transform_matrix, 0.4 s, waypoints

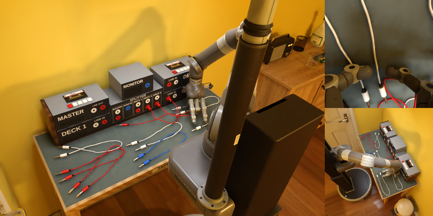R 530 -274 10, -7 3 -100, -93 36 7, 24, tips 0 -25 158, 30 125 157, 0 22 160, -30 123 159. Camera -363 570 996, 63 -45 -63, -55 -83 4
matrix: -0.364 -0.929 -0.071 0.530 -0.931 0.363 0.025 -0.274 0.002 0.075 -0.997 0.010; gripper: 0.024; thumb: 0.000 -0.025 0.158; index: 0.030 0.125 0.157; middle: 0.000 0.022 0.160; ring: -0.030 0.123 0.159

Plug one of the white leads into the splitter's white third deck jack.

matrix: -0.366 -0.928 -0.067 0.535 -0.931 0.365 0.024 -0.224 0.002 0.072 -0.997 0.008; thumb: 0.000 -0.024 0.158; middle: 0.000 0.023 0.161; ring: -0.030 0.125 0.157
